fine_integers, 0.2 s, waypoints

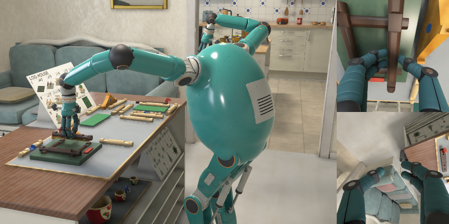R 405 -399 285, 27 -12 -95, 1 99 -12, 32, tips 0 -25 145, 12 24 147, -12 24 147. L 360 614 77, 0 1 -100, 42 -91 -1, 17, tips 0 17 145, 12 -17 147, -12 -17 146. Base. Camera -993 1504 669, 63 -71 -30, -75 -66 -1
40465,-39886,28480,-42,28585,-1719,3211,0,-2509,14539,1152,2412,14682,-1152,2412,14682,36018,61425,7681,-30552,-6650,-4,1720,0,1739,14540,1152,-1691,14662,-1152,-1691,14645,0,0,0

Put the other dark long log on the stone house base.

40460,-39891,28479,-43,28585,-1718,3203,0,-2503,14542,1152,2403,14687,-1152,2403,14687,36019,61428,7681,-30539,-6643,-33,274,0,638,14113,1151,-974,14401,-1151,-980,14387,1,3,-1
